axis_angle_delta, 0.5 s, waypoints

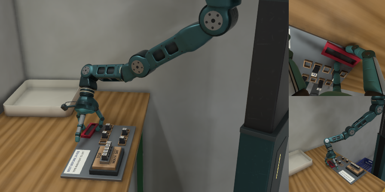R 582 115 29, 0 0 -100, 35 -94 0, 109, tips 0 -115 131, 31 18 153, -32 19 153. Base. Camera -364 1090 780, 51 -76 -41, -83 -56 -1

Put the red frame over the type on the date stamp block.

position: 0.0 0.0 -0.2; gripper: 10.9; thumb: 0.0 -0.1 -0.1; index: 0.1 0.1 -0.1; middle: 0.1 -0.1 -0.1
base: 0.0 0.0 0.0
